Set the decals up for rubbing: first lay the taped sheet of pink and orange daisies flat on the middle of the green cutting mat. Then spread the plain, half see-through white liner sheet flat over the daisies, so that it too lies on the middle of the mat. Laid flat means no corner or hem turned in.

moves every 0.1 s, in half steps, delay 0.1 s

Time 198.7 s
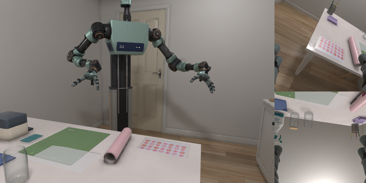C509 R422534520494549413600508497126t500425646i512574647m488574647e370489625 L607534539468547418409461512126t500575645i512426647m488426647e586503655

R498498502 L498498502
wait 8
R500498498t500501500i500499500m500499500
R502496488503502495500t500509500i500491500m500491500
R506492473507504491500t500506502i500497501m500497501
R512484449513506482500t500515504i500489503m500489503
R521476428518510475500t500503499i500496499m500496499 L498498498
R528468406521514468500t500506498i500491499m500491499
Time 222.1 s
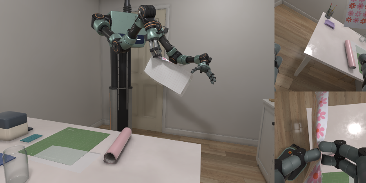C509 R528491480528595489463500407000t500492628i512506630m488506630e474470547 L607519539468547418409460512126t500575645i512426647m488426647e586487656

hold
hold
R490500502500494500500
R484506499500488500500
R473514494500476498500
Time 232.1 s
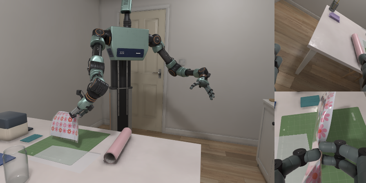C509 R418569478437573527541502591000t500492628i512506630m488506630e435508538 L607545539468547418409460512126t500575645i512426647m488426647e586514656

hold
hold
hold
hold
hold
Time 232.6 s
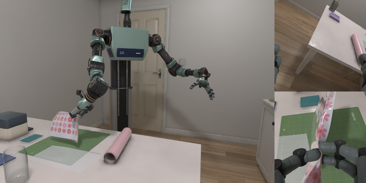C509 R418569478437573527541502591000t500492628i512506630m488506630e435508538 L607545539468547418409460512126t500575645i512426647m488426647e586514656

hold
hold
hold
hold
hold
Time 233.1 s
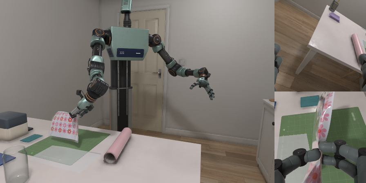C509 R418569478437573527541502591000t500492628i512506630m488506630e435508538 L607545539468547418409460512126t500575645i512426647m488426647e586514656

hold
hold
R496504503500496500500
R496512503500494500500
R497520505498492500500
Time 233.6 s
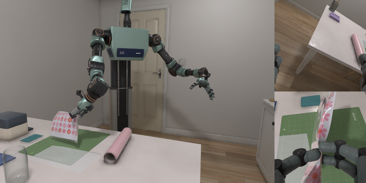C509 R417571478436573525539502592000t500492628i512506630m488506630e434509539 L607545539468547418409460512126t500575645i512426647m488426647e586514656

R499522508496492501500
R503522518492494501500
R506518523486496504500
R507518533483498507500
R512518537479500505500
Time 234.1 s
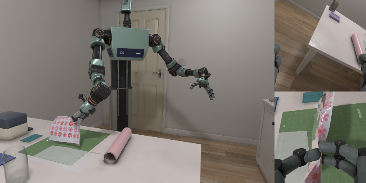C509 R418576482433573516534511593000t500492628i512506630m488506630e433517548 L607545539468547418409460512126t500575645i512426647m488426647e586514656

R513520541475500506500
R513522541475500508500
R512524539475500508500
R510524535475500508500
R506520527481500505500t500501500i500500499m500500499
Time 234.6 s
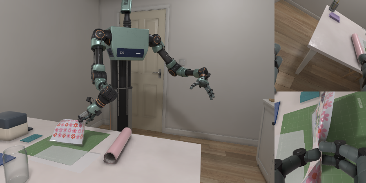C509 R422582492429570499532534588000t500492628i512506630m488506630e434526564 L607545539468547418409460512126t500575645i512426647m488426647e586514656

R505516521486500504500t500497501i500503500m500503500
R502508510t500494501i500506500m500506500
R501504508496500501500i500506501
R501498506t500492501i500507501m500508501
R502492510498500498500t500496500i500504500m500504500
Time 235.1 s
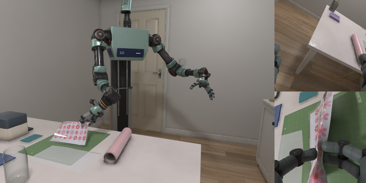C509 R423585495427568494532541586010t500486629i512512630m488513630e434528570 L607545539468547418409460512126t500575645i512426647m488426647e586514656

R505478517499498494500t500493500i500507500m500507500
R506466527498496488500t500498500i500503500m500502500
R507460529495492481500t500491501i500509500m500509500
R504460526494488475500t500497500i500503500m500503500
R494464515493486471500t500490501i500510500m500510500
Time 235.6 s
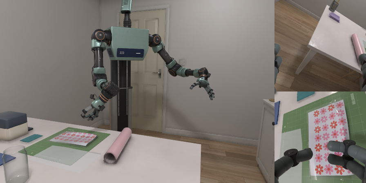C509 R425577500438577488532540586027t500477630i512521631m488521631e428531580 L607545539468547418409460512126t500575645i512426647m488426647e586514656

R482472503495486466500t500498500i500503500m500502500
R464482490492486465500t500491500i500510500m500509500
R447494482491486467500t500499499i500502500m500502500
R434502478489486467500t500492502i500509504m500509504
R432504478489486469500t500498502i500501500m500502500
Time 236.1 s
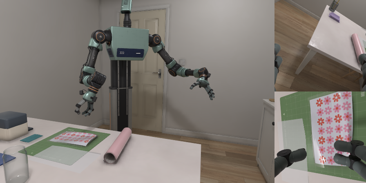C509 R416574497465590474532537587042t500470630i512529632m488529632e397526582 L607545539468547418409460512126t500575645i512426647m488426647e586514656

R445502483492490475500t500494504i500509507m500509507
R466500489495494483500t500491511i500511512m500511512
R485500494t500485513i500516513m500516513
hold
hold
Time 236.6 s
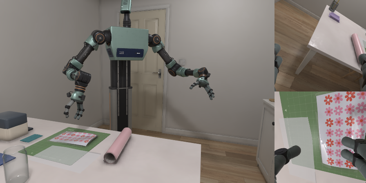C509 R408574494478593469532537587075t500454644i512546646m488547646e379514579 L607545539468547418409461512126t500575645i512426647m488426647e586514656

hold
hold
Rt500499500
hold
R501500504
hold
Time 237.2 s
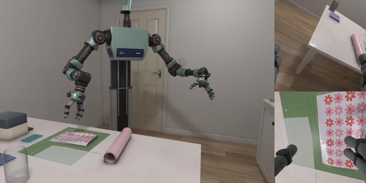C509 R408574494478593469532537587080t500451646i512548646m488548646e379515580 L607545539468547418409461512126t500575645i512426647m488426647e586514656

R500498502
hold
hold
R512510488496498499500
R530524473493498497500
R552540455489498496500
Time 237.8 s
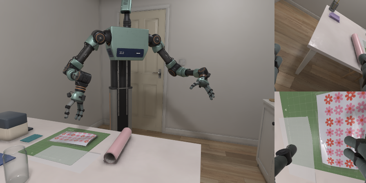C509 R410576492479592467532538587080t500451646i512548646m488548646e384518580 L607545539468547418409461512126t500575645i512426647m488426647e586514656

R564548443485496496500
R569554440485496496500
R566554445487496496500
R547550464489496496500
R528546483
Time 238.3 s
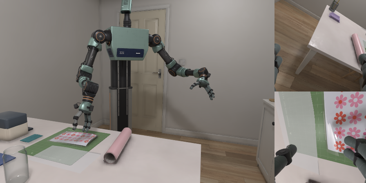C509 R427589478483589457531546584080t500451646i512548646m488548646e407528576 L607545539468547418409460512126t500575645i512426647m488426647e586514656

R510542498
R503540506498500500500
R499534508
R501522508
R502502512
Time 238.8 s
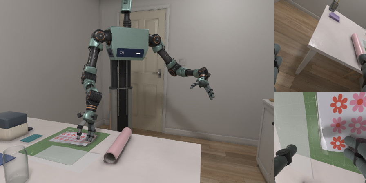C509 R429600477484588455530548583080t500451646i512548646m488548646e412529576 L607545539468547418409461512126t500575645i512426647m488426647e586514656

R503486520
R507474531
R511466545
R515476558
R516490560
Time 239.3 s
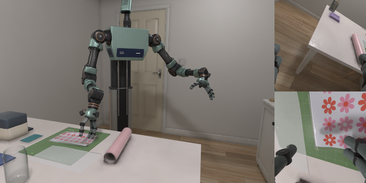C509 R431595485484588455530548583080t500451646i512547646m488548646e410530585 L607545539468547418409460512126t500575645i512426647m488426647e586514656

R513508546
R509520531
R504528515
R501528508
R501520504
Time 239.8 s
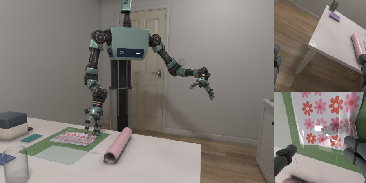C509 R434599494484588455530548583079t500451646i512547646m488547646e412531591 L607545539468547418409460512126t500575645i512426647m488426647e586514656

hold
R498486498i500503501
R499464492502500498500m500503501
R497442478506500497500
R493430467508500497500
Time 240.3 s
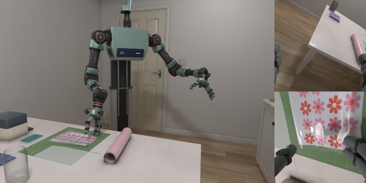C509 R435596493485589456531546583081t500451646i512549647m488548647e410531589 L607545539468547418409460512126t500575645i512426647m488426647e586514656

R492436463508500497500i500499500m500499500
R492452465508500497500
R495472479
R497488492502500500500
hold
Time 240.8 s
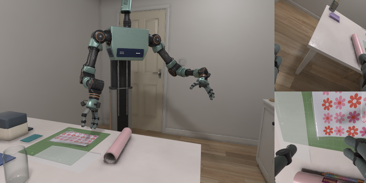C509 R433583485487591462531541586080t500451646i512548647m488548647e407528580 L607545539468547418409460512126t500575645i512426647m488426647e586514656

hold
R498504488502500500500
R498512472506500497500
R498518450510500496500
R497526434514500496500
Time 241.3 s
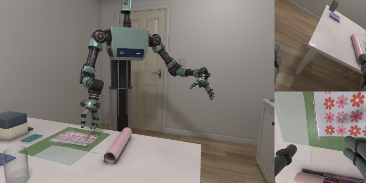C509 R433585482488593464532538587080t500451646i512548647m488548647e409527573 L607545539468547418409461512126t500575645i512426647m488426647e586514656

R496528424515500494500
R496530424515500494500
R497526430515500494500
R499522443512500496500
R496518452510500496500
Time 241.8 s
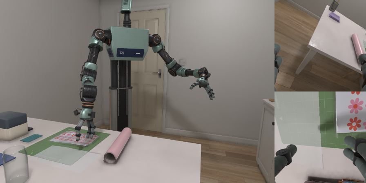C509 R433593463492597478533524591080t500451646i512548647m488548647e420518550 L607545539468547418409461512126t500575645i512426647m488426647e586514656

R497516458510500496500
R497512468
R497506484504500499500
R498502498
hold
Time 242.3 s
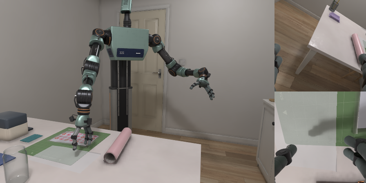C509 R433597454494599484534517593080t500451646i512548647m488548647e427507536 L607545539468547418409460512126t500575645i512426647m488426647e586514656

hold
hold
hold
R492496499494500501500
R483492493488500504500
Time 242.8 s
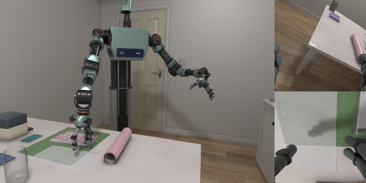C509 R433597454494598483534518592080t500451646i512548647m488548647e426508537 L607545539468547418409461512126t500575645i512426647m488426647e586514656

R470490487481500507500
R460484480473500510500
R454484479467500511500
R454484477465500512500
R451488473465500512500
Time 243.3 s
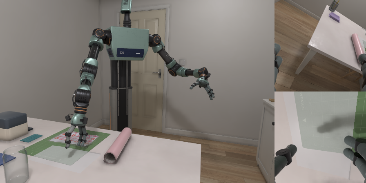C509 R423594449487592462531540586080t500451646i512548647m488548647e419516546 L607545539468547418409461512126t500575645i512426647m488426647e586514656

R453494471465500512500
R459508472469500511500
R468520477475500508500
R479524485483500505500
R489524494490500504500
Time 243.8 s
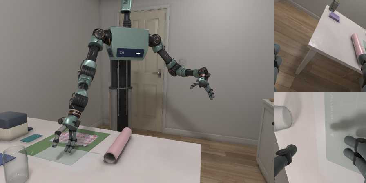C509 R413595441479577440527564572080t500451646i512548647m488548647e418516547 L607545539468547418409461512126t500575645i512426647m488426647e586514656

R498516498
R500508502
Rm500501500
hold
Ri500504499m500503500
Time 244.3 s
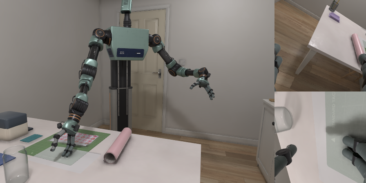C509 R412598440478575438526566571078t500451646i512545647m488546647e420515545 L607545539468547418409460512126t500575645i512426647m488426647e586514656

Rm500504500
R494502503i500505499
R487502506i500505500m500505500
R475502510i500505500
R458502515i500505500m500505500
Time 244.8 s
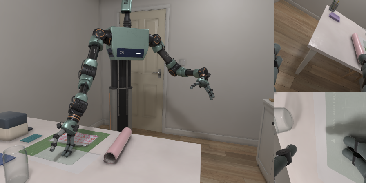C509 R411598440478575438526566571079t500451646i512547646m488546647e418515546 L607545539468547418409460512126t500575645i512426647m488426647e586514656

R445504521501498504500i500505500m500505500
R439504524503494506500i500505500
R438504528503490508500i500505500m500506499
R445506533503490508500
R453506538503492508500
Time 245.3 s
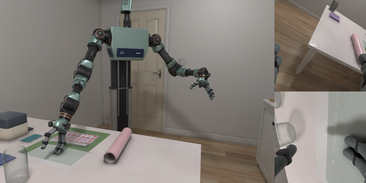C509 R397598446478575438519566573080t500451646i512548646m488547646e407517553 L607545539468547418409460512126t500575645i512426647m488426647e586514656

R472506543m500506500
R491504546
R504504550
R512504549i500504501m500507501
R516506548
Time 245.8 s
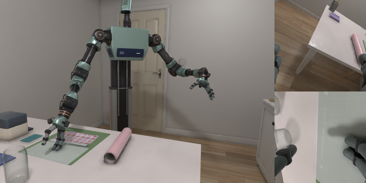C509 R395598456478575438516566574080t500451646i512549646m488547646e399521564 L607545539468547418409460512126t500575645i512426647m488426647e586514656

R516506548
R515506546
R513506544m500508500
R509506533
R503502522i500504499m500508499
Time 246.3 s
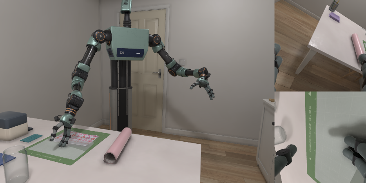C509 R399598466478575438516566574080t500451646i512548647m488547647e396523574 L607545539468547418409460512126t500575645i512426647m488426647e586514656

R502488514m500509499
R502474514i500503499
R503462520506502497500i500499500m500503500
R505460530511504492500i500497500m500496500
R507468533513504490500m500494500
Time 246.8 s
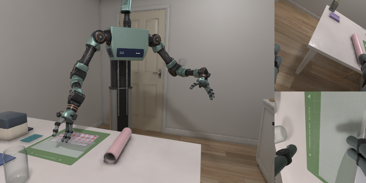C509 R400591470479578441519562576084t500451646i512550647m488554646e390521577 L607545539468547418409461512126t500575645i512426647m488426647e586514656

R507482529513504492500
R505492517509504494500m500497500
Ri500499500
hold
hold
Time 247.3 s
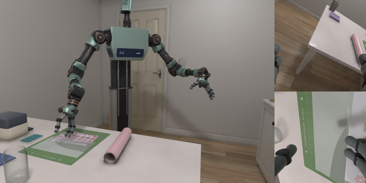C509 R402590474481583447524556579081t500451646i512549646m488549646e387520578 L607545539468547418409461512126t500575645i512426647m488426647e586514656

R499510508492502501500
R502522514486504500500
R505534517484506501500
R504536514484506503500
R504530510490504502500
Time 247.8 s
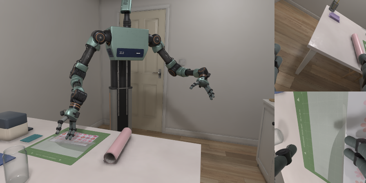C509 R402596477478577440526564572081t500451646i512548646m488549646e391523583 L607545539468547418409461512126t500575645i512426647m488426647e586514656

R501520506
R501510508
R504504515
R507502529
R511502541500498500500
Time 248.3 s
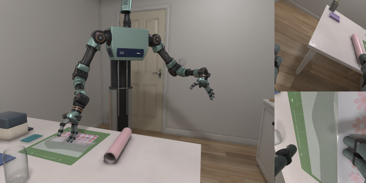C509 R404598480478576438526566571078t500451646i512546646m488546646e393524586 L607545539468547418409461512126t500575645i512426647m488426647e586514656

R513502546i500503501m500503501
R514502548
R514500548i500505501m500504501
R514502548500500502500i500505500m500505500
R514502548
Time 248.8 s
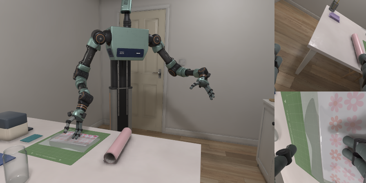C509 R408598491478575438525566571078t500451646i512546647m488546647e392524595 L607545539468547418409460512126t500575645i512426647m488426647e586514656

R511502545i500506499
R507502533m500506500
R503498522i500506499m500506499
R502484512
R499470506
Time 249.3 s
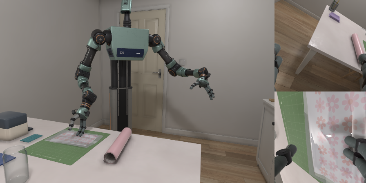C509 R410597498477575438525566571083t500451646i512550646m488550646e391524602 L607545539468547418409460512126t500575645i512426647m488426647e586514655

R498462500500498500500i500499500m500500499
R498468500i500497500m500497500
R498480500
hold
hold
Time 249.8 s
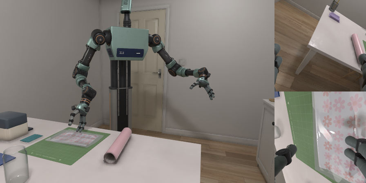C509 R410591498478575438524566571081t500451646i512549646m488549646e387522601 L607545539468547418409461512126t500575645i512426647m488426647e586514655

R500500502
R500498502
R496492501504502499500
R492484501508502499500
R488470500514502498500
R484458501518504497500
R480448499524506496500
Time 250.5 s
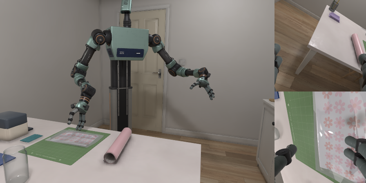C509 R408587498478580444526560576081t500451646i512549646m488549646e381518597 L607545539468547418409460512126t500575645i512426647m488426647e586514655

R478444500528506498500
R478444500528504498500
R482452501524504498500
R488464500516504497500
R490476502510502498500
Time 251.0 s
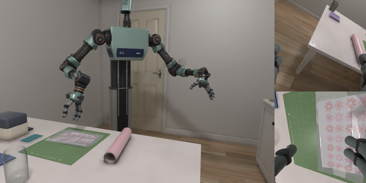C509 R403574499478591464531542586081t500451646i512549646m488549646e369506582 L607545539468547418409461512126t500575645i512426647m488426647e586514655

R494488503506502499500
hold
hold
hold
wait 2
R500498500
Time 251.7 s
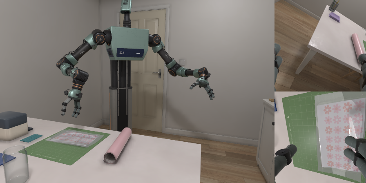C509 R402572499478592468532538587081t500451646i512549646m488549646e368505580 L607545539468547418409461512126t500575645i512426647m488426647e586514656

hold
hold
hold
hold
hold
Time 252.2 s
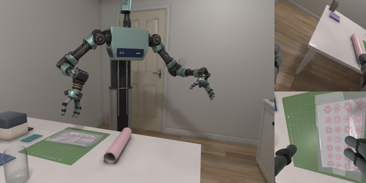C509 R402572499478592467532538587081t500451646i512549646m488549646e368505580 L607545539468547418409461512126t500575645i512426647m488426647e586514656

hold
hold
hold
hold
hold
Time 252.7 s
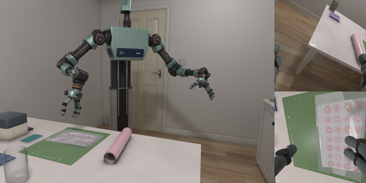C509 R402572499478592467532538587081t500451646i512549646m488549646e368505580 L607545539468547418409461512126t500575645i512426647m488426647e586514656

done
